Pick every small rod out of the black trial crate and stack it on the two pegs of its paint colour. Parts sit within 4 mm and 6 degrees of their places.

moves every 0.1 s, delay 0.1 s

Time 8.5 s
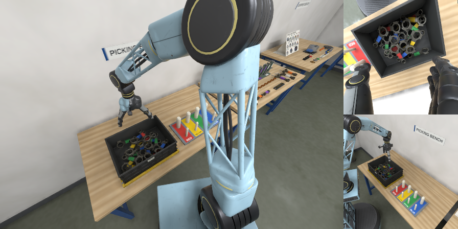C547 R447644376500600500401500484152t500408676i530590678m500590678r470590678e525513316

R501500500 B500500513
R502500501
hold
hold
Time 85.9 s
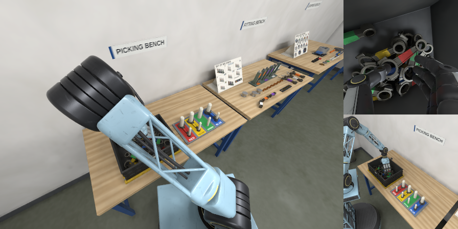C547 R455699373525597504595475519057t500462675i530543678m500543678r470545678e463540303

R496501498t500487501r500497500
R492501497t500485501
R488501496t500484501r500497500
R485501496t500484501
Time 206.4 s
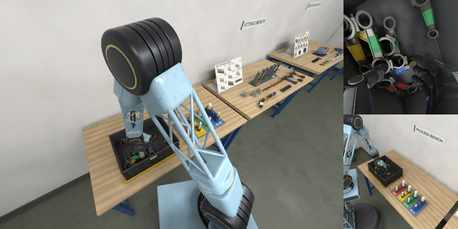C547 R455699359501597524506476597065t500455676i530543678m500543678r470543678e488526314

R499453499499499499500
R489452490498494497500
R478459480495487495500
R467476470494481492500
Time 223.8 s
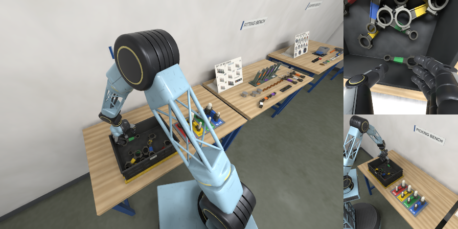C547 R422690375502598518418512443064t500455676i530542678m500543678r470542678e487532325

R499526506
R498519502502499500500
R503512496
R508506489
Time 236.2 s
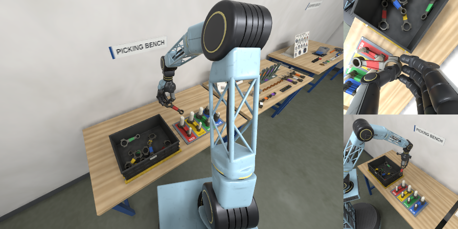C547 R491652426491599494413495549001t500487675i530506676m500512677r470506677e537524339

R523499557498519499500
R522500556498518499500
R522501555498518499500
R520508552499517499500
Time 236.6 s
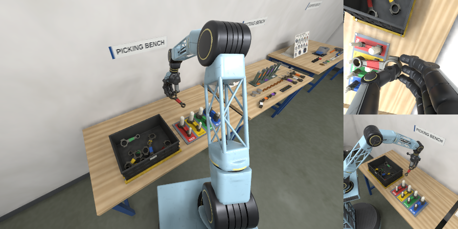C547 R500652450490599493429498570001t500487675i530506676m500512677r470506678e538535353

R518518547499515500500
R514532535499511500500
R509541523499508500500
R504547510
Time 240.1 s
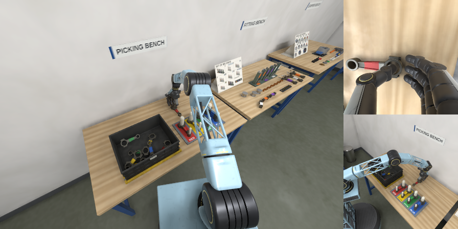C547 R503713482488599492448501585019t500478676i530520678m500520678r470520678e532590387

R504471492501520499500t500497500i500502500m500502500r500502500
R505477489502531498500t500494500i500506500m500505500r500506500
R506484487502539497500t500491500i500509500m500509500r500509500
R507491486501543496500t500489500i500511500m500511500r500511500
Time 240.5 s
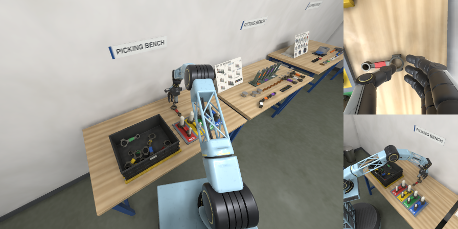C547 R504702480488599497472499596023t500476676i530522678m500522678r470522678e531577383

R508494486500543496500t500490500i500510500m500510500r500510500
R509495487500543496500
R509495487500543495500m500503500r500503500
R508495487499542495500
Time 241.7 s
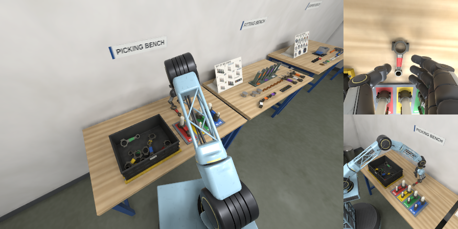C547 R511697469503600502586496552048t500463676i530535678m500535678r470534678e510564370

R502510497499501500500t500502500i500499500m500499500r500499500
R504520494499502500500t500505500i500496500m500495500r500495500
R505529493499502501500
R504528493500502501500t500505500i500496500m500495500r500495500
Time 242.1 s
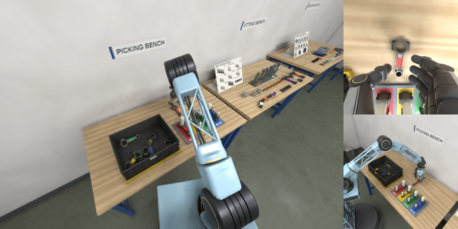C547 R511701467503600501586497551045t500465676i530534678m500533678r470533678e510566372

R503528494i500496500m500497500
R501525496500501500500t500504499i500498500
R501521498t500501500i500500501
R501517499t500501500i500500501
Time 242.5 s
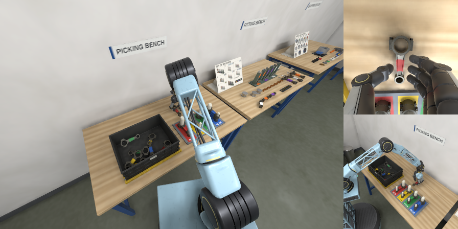C547 R513712465503600501587497549036t500470676i530529678m500528678r470528678e510570374

R500510500t500505499i500497500m500497500r500497500
R500504500t500500501i500498499m500499500r500499500
Rt500499501i500499500
Rt500498501m500501500r500501500
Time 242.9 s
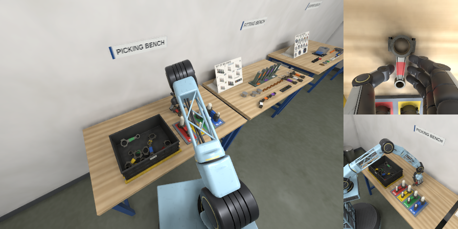C547 R513716465502600501587498549032t500472675i530528678m500527678r470527678e510573376

R502504500t500498501
hold
R500504500t500498501
Rt500498501
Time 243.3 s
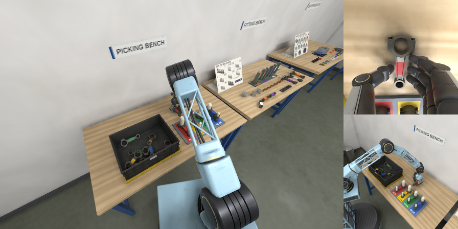C547 R513716465502600501587498549033t500471675i530528678m500528678r470528678e511573376

Rt500499501i500498500m500499500r500499500
Rt500503501i500494500m500496500r500495500
hold
Rt500504500i500494499m500496500r500495500
Rt500504500i500494500m500496500r500495500
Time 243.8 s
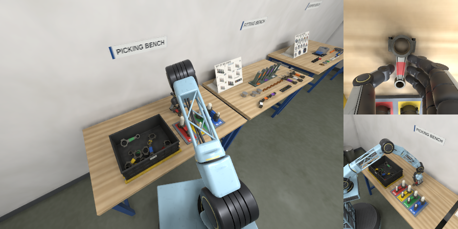C547 R512716465502600500587498549029t500472676i530524678m500525678r470524678e511573376

Rt500505500i500499500m500496500r500495500
R502504500m500496500r500495500
Rm500496500r500495500
R503504500t500505500m500495500r500495500
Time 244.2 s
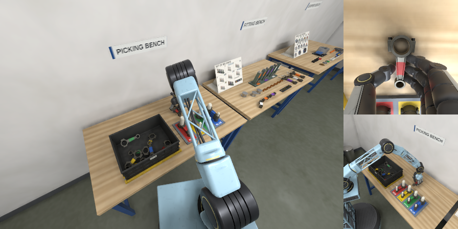C547 R512716465501600500587499549023t500474676i530522679m500521678r470519678e511573376

Rm500495500r500501500
Rt500505498i500497499m500498499r500498499
Rt500515494i500492497m500494497r500493497
Rt500524489i500487495m500489495r500487495
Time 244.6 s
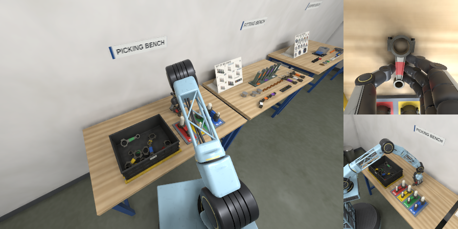C547 R512716465501600500587499549019t500475676i530521678m500518678r470517678e511573376

Rt500526489i500487496m500487495r500487495
R503502500
R503494500i500488496
R502484500t500524490
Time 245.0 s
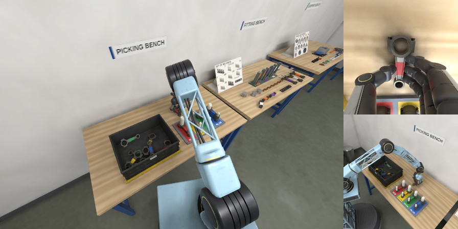C547 R513716465502600501587498549017t500477675i530519677m500517677r470515677e511573376

R499469500
R498457500
R499448500
R500444500
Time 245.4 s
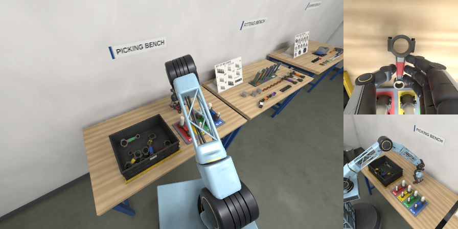C547 R513703465503600501587497549017t500478675i530519678m500517677r470515677e511566372

R500442501499500501500
R500445501e503477484
R501455501
R500467500
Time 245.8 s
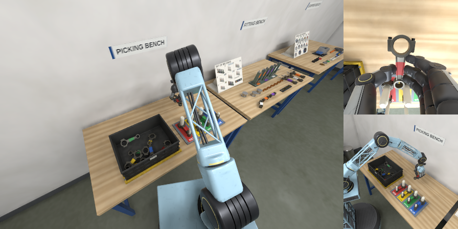C547 R512681465502600500587498549017t500478675i530519678m500517677r470515677e512555365

R501482500
hold
hold
hold
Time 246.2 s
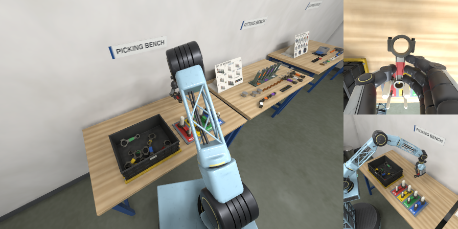C547 R513674465502600500587498549017t500478675i530519678m500517677r470515677e512551362

hold
R504496487501500500500
R508493472
R512491455502499500500
R514493446502498500500
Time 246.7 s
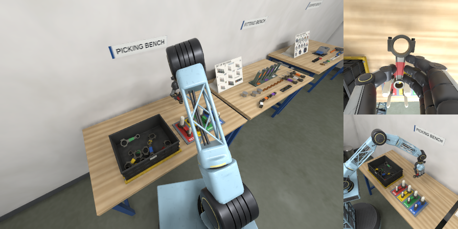C547 R515674460502600501587498549017t500478675i530519678m500517677r470515677e513547359

R516498441
R517500440501498499500
R516504440501498499500
R515506441501498499500
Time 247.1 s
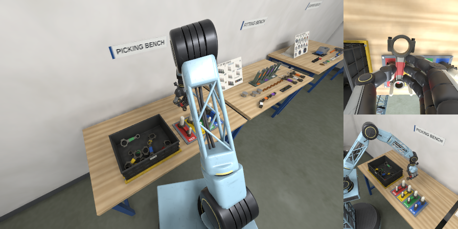C547 R521673437502600504586496551017t500478675i530519678m500517677r470515677e516532344

R516509446
R514511451500499500500
R511513460
R508512468
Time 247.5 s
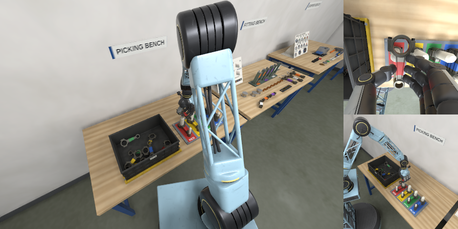C547 R527677415503600506585495553017t500478675i530519678m500517677r470515677e520522332

R505508482
hold
hold
hold
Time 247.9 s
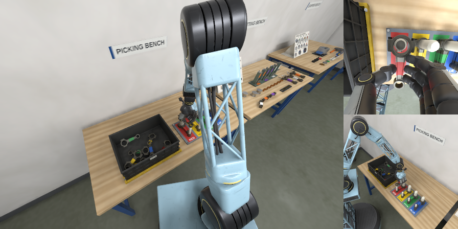C547 R529680406503600505585495553017t500478675i530519678m500517677r470515677e522521330

hold
R500505500500499498500
R499511501500498497500
R498515501
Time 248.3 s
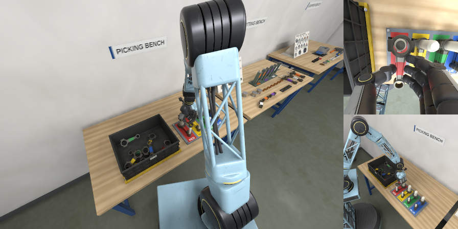C547 R529681406504600505584494553017t500478675i530519678m500517677r470515677e521521331

R500515501
R501519499
R500524499
R499530500501500500500i500487495m500487495r500487495
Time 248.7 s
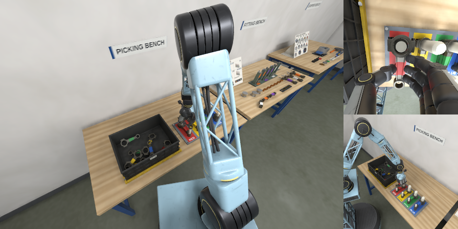C547 R529688407505600505584493554017t500478675i530519678m500517677r470515677e518525336

R501531500
R500527500
R500520500t500517493i500490496m500490496r500490496
R500510500t500506498i500496499m500497499r500497499
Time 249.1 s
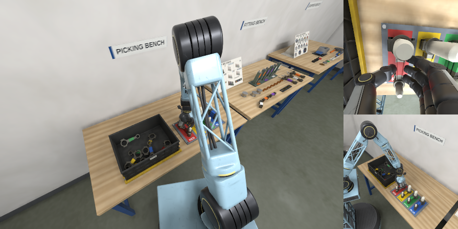C547 R529701406506600505584492554017t500478675i530519678m500517678r470515677e517532344

R500503500t500499500i500501500m500501500r500501500
hold
Ri500501500m500501500r500501500
Rt500500499r500501500
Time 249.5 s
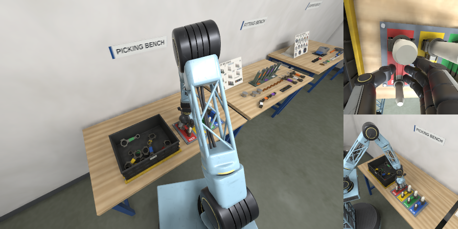C547 R529704407505600506584492554020t500475675i530521678m500519678r470517678e517533347

Rt500498500i500502500m500502500r500502500
hold
Rt500498500
Rt500499500i500501500m500502500r500502500
Ri500501500m500503500r500505500
Rt500500501i500501500m500503500r500505500
Ri500501500
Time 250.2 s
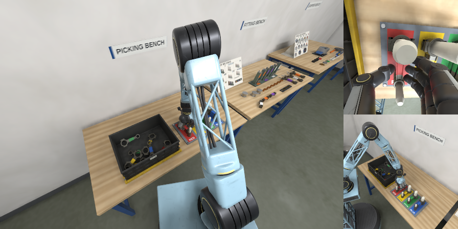C547 R529703407505600506584492554026t500473675i530523678m500522678r470521678e517533347

Rr500502500
hold
R500498500
R500488500
R500474500
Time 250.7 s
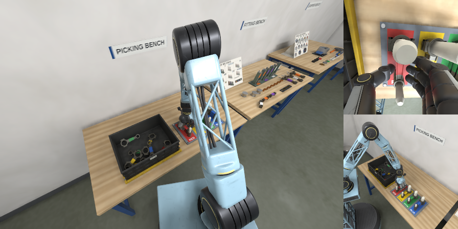C547 R529703406505600506584492554028t500473676i530524678m500524678r470524678e517533346

R500458500
R500448499
R498442498499499500500
R493444494499497500500t500498500i500502500m500502500r500502500
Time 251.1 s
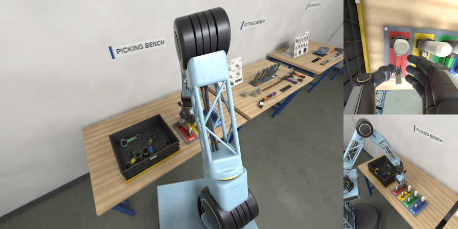C547 R529688406505600506584492554028t500473676i530524678m500524678r470524678e518525335

R477459482500491500500t500495500i500505500m500505500r500505500
R460477469500484500500t500492500i500508500m500509500r500508500
R450491460500480500500t500489500i500510500m500510500r500510500
R448497459499479500500t500488500i500511500m500511500r500511500
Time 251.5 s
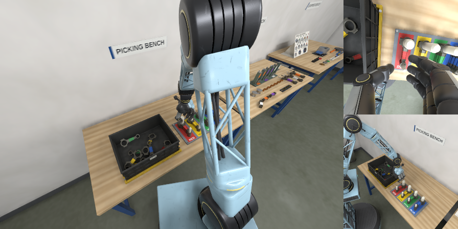C547 R520671400504600507576492564036t500469676i530529678m500529678r470529678e520515318

R448500458499479500500t500488500i500511500m500511500r500511500
R447500458500479501500t500492500
R447500457500478501500
R448499458500478501500
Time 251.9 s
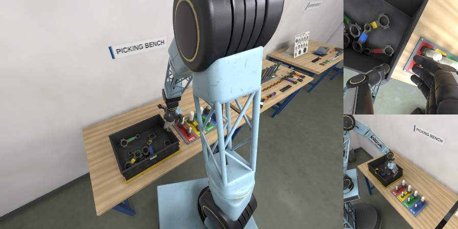C547 R499670382502600508554492584061t500457676i530541678m500541678r470541678e519511307

R448500459499479501500
R448500458499479501500
R448500459499479501500
R448500459499479501500
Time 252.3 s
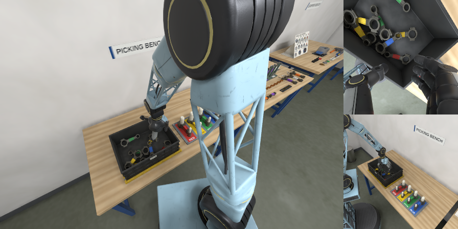C547 R478670365499600508526492596064t500455676i530543678m500543678r470543678e516509299

R448500459499479502500
R448501459500479502500
R451506461500482501500
R455511465499486501500
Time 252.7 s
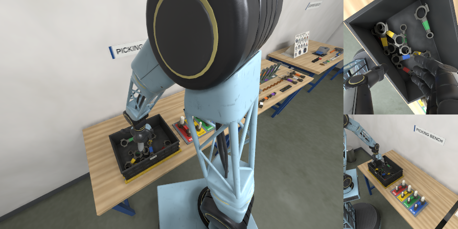C547 R456670348495600508496492600065t500455676i530543678m500543678r470543678e512509295

R464516472499490501500
R474516479499494501500
R485511487
hold
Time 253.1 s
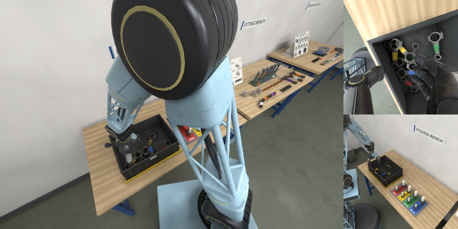C547 R441676335494600506480493598065t500455676i530543678m500543678r470543678e502513295

R500500500500500501500
hold
hold
R495507503502500503500
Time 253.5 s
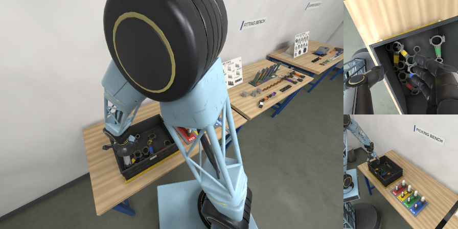C547 R439677334494600506480493598065t500455676i530543678m500543678r470543678e501513295

R489515506504500506500
R480525510508500509500
R475533513510500510500
R479541510509500509500
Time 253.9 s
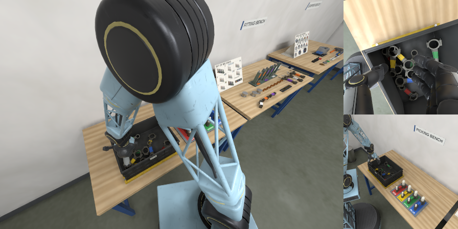C547 R435683337487598511481486597065t500455676i530543678m500543678r470543678e496516296

R487546507506500507500
R495540504
R499530502
R500520504
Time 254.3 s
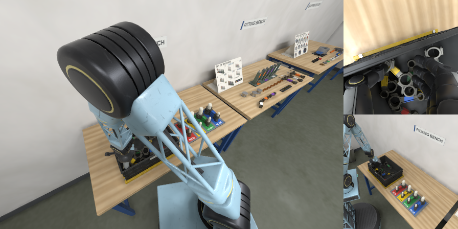C547 R428700340478596519482476596065t500455676i530543678m500543678r470543678e479526299

R499514508
R498507514
R497502516
R498502512
